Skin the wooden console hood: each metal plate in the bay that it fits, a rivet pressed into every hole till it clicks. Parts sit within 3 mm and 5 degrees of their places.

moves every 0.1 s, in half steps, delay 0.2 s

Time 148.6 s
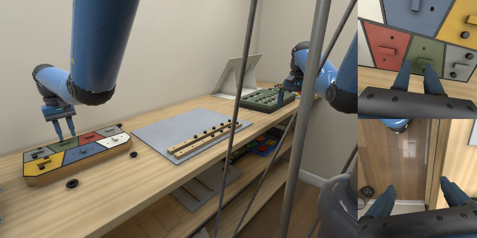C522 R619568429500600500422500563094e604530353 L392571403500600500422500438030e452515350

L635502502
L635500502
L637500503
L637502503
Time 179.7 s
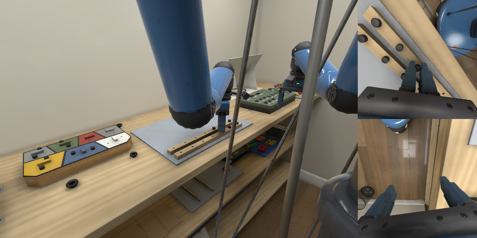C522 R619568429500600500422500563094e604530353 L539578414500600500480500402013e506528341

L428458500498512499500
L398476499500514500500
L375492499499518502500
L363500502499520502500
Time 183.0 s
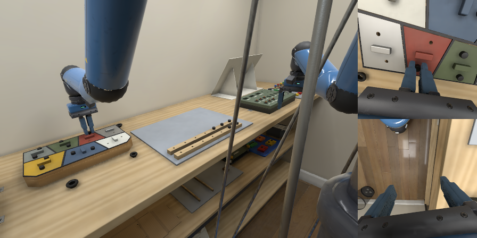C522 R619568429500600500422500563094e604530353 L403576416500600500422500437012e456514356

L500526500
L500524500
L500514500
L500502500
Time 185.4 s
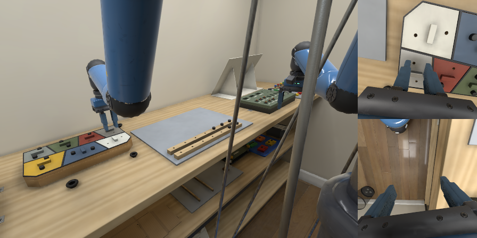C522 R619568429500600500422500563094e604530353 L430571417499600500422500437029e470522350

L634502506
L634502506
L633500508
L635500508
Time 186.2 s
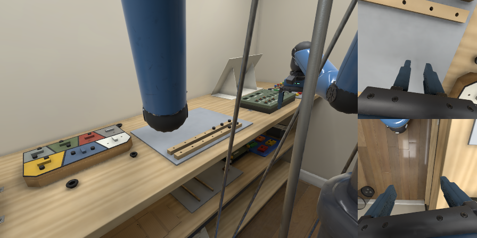C522 R619568429500600500422500563094e604530353 L489571420499600500422500437029e491529341

L631502507
L623508508
L608514507
L579518505
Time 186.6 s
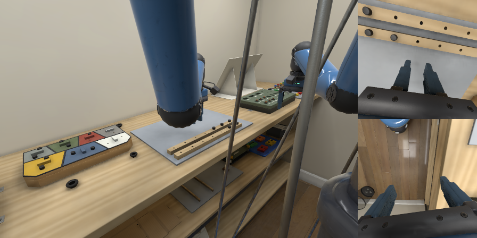C522 R619568429500600500422500563094e604530353 L521572421499600500422500437029e501527345

L552518504
L525512502
hold
hold
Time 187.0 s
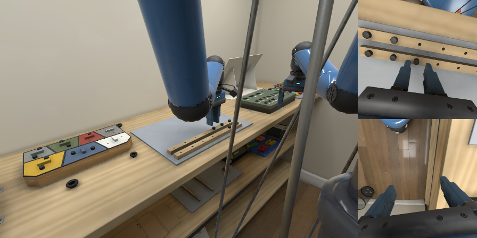C522 R619568429500600500422500563094e604530353 L533575421499600500422500437029e505526347

L500498500
hold
hold
L500510500
L500520500500502500500
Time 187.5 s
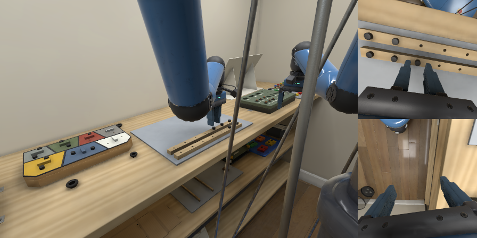C522 R619568429500600500422500563094e604530353 L533575422500600500422500437029e505526347

L500524500
L501522498500500500470
L501514498
L500506500
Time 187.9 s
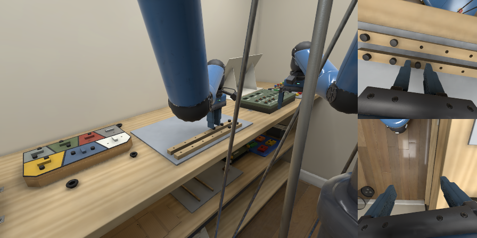C522 R619568429500600500422500563094e604530353 L533579422500600500421500438029e505526347

hold
hold
hold
hold
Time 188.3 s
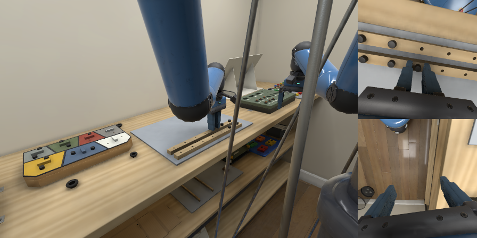C522 R619568429500600500422500563094e604530353 L533581422500600500422500438016e505526347

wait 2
L500494500
L498484499
L494466498
L488452498
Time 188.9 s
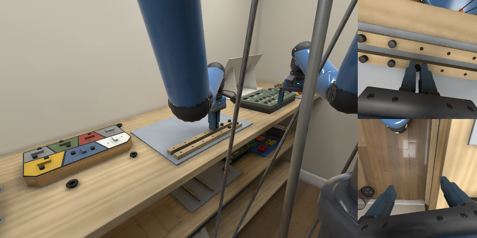C522 R619568429500600500422500563094e604530353 L533580422500600500422500438012e505526347

L466450494
L442458490
L412474485
L389488483
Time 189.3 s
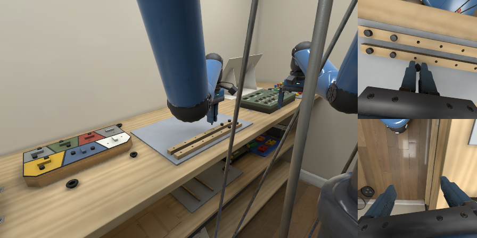C522 R619568429500600500422500563094e604530353 L530571421500600501422500438012e504526346

L376498479
L370500478
L369500480
L369502480
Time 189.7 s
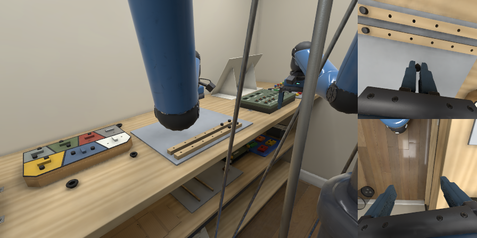C522 R619568429500600500422500563094e604530353 L507567418501600500422501438012e496529341

L370502478
L370500478
L369500480
L369500480
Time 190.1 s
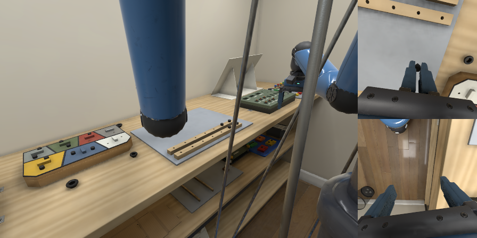C522 R619568429500600500422500563094e604530353 L475568413501600500422501438012e488530337

L369500480
L366500482
L369500480
L371500481
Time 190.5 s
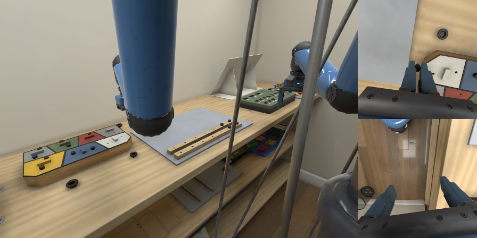C522 R619568429500600500422500563094e604530353 L450568409501600500422501438012e482529338

L376500483
L389502483
L417506487
L445508493
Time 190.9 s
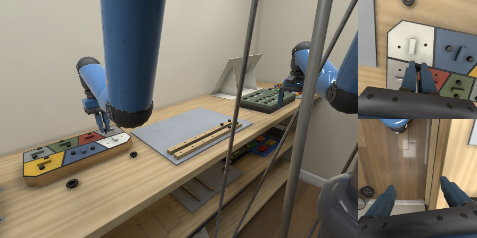C522 R619568429500600500422500563094e604530353 L419568404501600500422501438012e467524344

L471506498
L490504498
L500502500500500500500
L500500500
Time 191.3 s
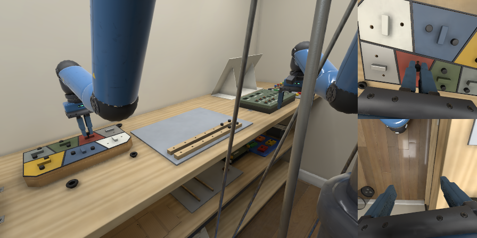C522 R619568429500600500422500563094e604530353 L409569403500600500422500438012e463522345

hold
hold
L500506500
L500514500
L500518500
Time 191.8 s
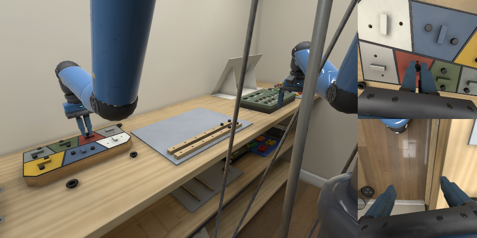C522 R619568429500600500422500563094e604530353 L408570403500600500422500438012e463522346

L500520500
L500524500
L500526500
L500526500
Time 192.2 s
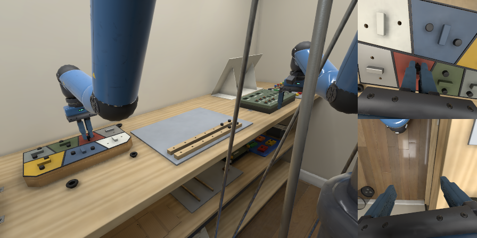C522 R619568429500600500422500563094e604530353 L408574403500600500422500438012e463522345

L500524500
L500526500
L500524500
L500512500
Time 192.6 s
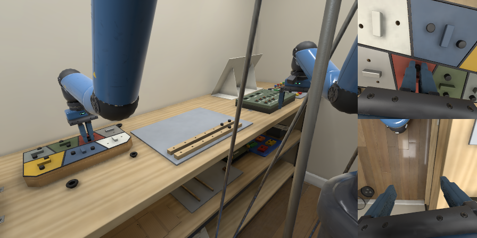C522 R620568428499600500422499563094e604530353 L408576403500600501422500438012e463522345

L500500500
L500498500
hold
hold
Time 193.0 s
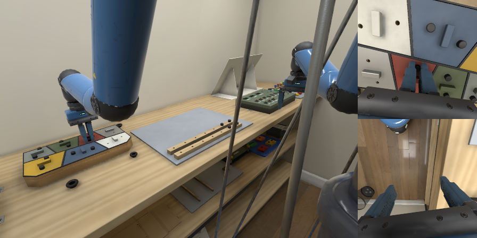C522 R619568429500600500422500563094e604530353 L408576403500600500422500438012e463522345

L499496502500500500510
L499496502500500500508
hold
hold
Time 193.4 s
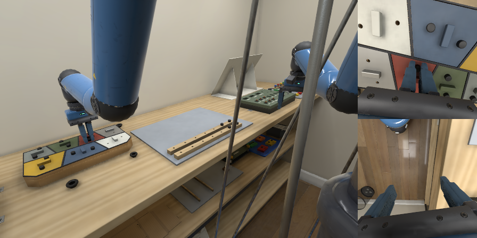C522 R619568429500600500422500563094e604530353 L408576403500600500422500438012e463522345

hold
hold
L501500498
hold
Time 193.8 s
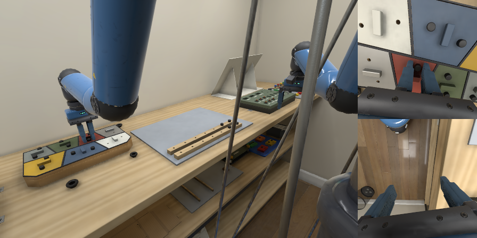C522 R619568429500600500422500563094e604530353 L408576403500600500422500438020e463522345

hold
L500494500
L502486501500500500510
L508478501
L520474503500502500500
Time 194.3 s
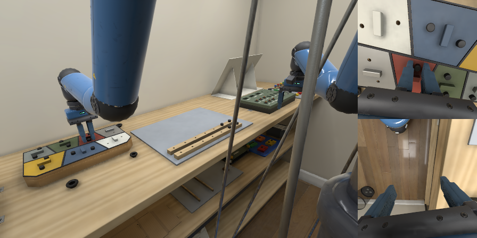C522 R619568429500600500422500563094e604530353 L408575403500600500422500438020e463522345

L545480506500506500500
L573492509500510500500
L599498514500514500500
L619500517500518500500
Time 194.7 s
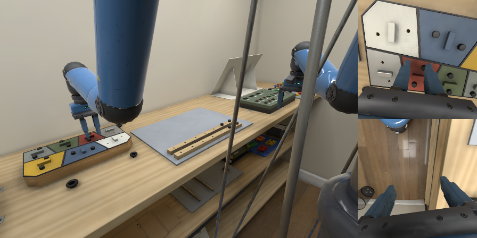C522 R619568429500600500422500563094e604530353 L415571404500600500420500440030e466523344

L629500519500518500500
L632500518499518497500
L630500517499518497500
L630500517501520498500
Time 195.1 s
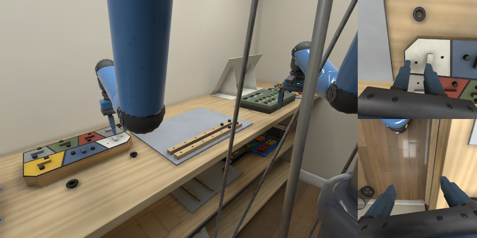C522 R619568429500600500422500563094e604530353 L442571408499600500413499451030e478528339

L631500520501520498500
L631500520501518498500
L631500520501518498500
L633500520501518498500
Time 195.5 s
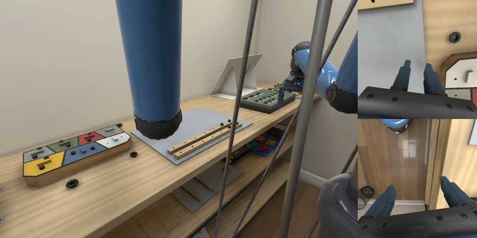C522 R619568429500600500422500563094e604530353 L470571411500600500407500464030e487530336

L633500520500518500500
L633500520500518500500
L630500522499520497500
L631500520499520497500
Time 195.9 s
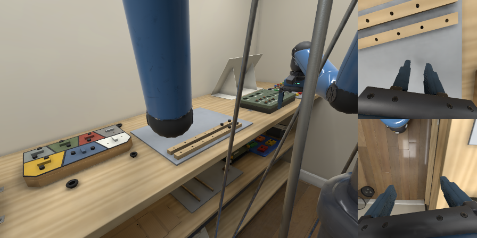C522 R619568429500600500422500563094e604530353 L499571415499600500403499478030e494530337

L633500520501518498500
L630500522501518498500
L620506520501516498500
L605512516501514498500
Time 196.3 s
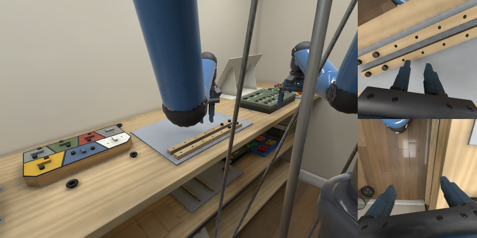C522 R619568429500600500422500563094e604530353 L532571420499600500400499494030e505526346

L576518513501510498500
L548518509501508498500
L524510504
L508502503
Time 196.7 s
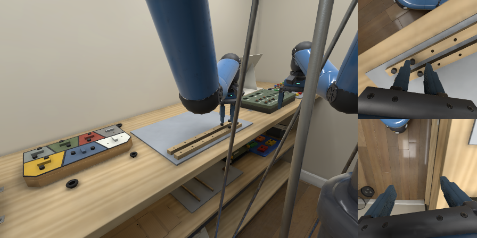C522 R619568429500600500422500563094e604530353 L549575422499600500400499502030e512523351

hold
hold
hold
L500510500
L498520499
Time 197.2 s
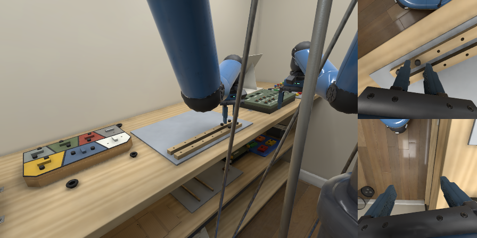C522 R619568429500600500422500563094e604530353 L550575422500600500400500503030e513522352

L498524499
L500522500500500500470
L500514500
L500506500
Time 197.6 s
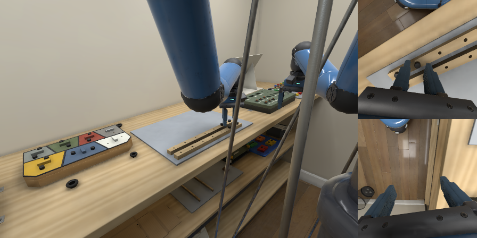C522 R619568429500600500422500563094e604530353 L550578422500600500400500503030e513522352

hold
hold
hold
hold
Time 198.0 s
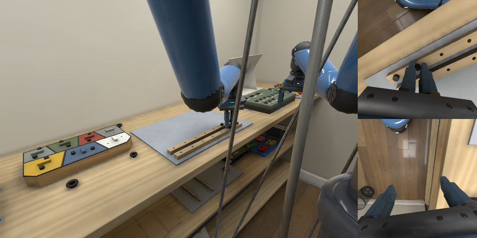C522 R619568429500600500422500563094e604530353 L550581422500600500400500503012e513522352

L501494498
L498484499
L496468499
L489452496500502500500
L469450493500506500500
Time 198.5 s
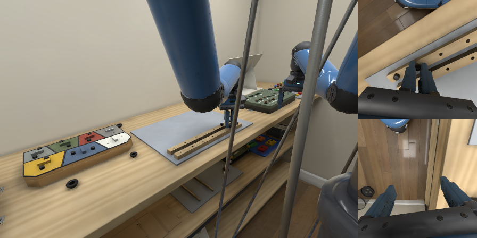C522 R619568429500600500422500563094e604530353 L550579422500600500400500503012e513523352

L445456487500510500500
L416472480500514500500
L392488476499518502500
L379498471497520501500
